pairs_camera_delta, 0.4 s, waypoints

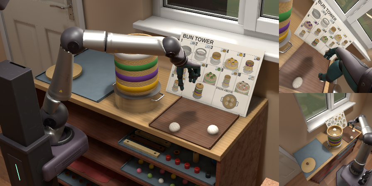R 196 -39 1674, 11 88 47, 63 -43 65, 60, tips 15 9 124, 23 84 125, 7 84 125, -10 40 66, -22 39 60. Base. Camera 1045, -5 -85 -52

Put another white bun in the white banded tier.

position x=+101 y=+144 z=-2 rotation rx=+0.7 ry=+17.8 rz=+10.6 grip=-1 thumb thumb_x=+0 thumb_y=+0 thumb_z=+0 index index_x=+0 index_y=+0 index_z=+0 middle middle_x=+0 middle_y=+0 middle_z=+0 ring ring_x=+0 ring_y=+0 ring_z=+0 little little_x=+1 little_y=+0 little_z=-1 | base forward=+0 left=+0 turn_left=+0.0
